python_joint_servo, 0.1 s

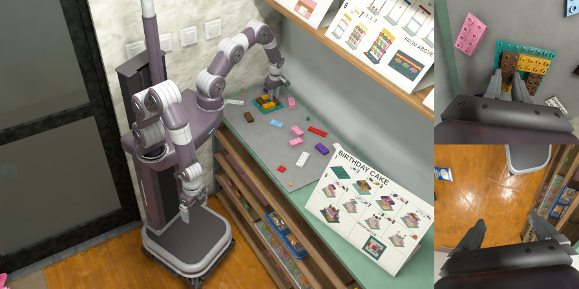R joints 14 12 26 124 0 18 -14, 326 -253 965, 0 0 -100, 0 100 0, 94. L joints 80 47 20 85 0 28 75, 134 622 869, 0 1 -100, -41 -91 -1, 24. Torso joints 755. Base. Camera 977 -924 2231, -44 56 -70, 79 61 -2
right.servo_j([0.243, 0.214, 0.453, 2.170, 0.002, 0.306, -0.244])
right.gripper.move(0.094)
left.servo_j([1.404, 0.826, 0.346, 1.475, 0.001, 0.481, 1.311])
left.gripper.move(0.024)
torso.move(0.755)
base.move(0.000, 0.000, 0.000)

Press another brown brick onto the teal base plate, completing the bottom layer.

right.servo_j([0.239, 0.213, 0.453, 2.170, -0.001, 0.307, -0.239])
left.servo_j([1.402, 0.848, 0.346, 1.458, -0.004, 0.483, 1.317])
left.gripper.move(0.015)
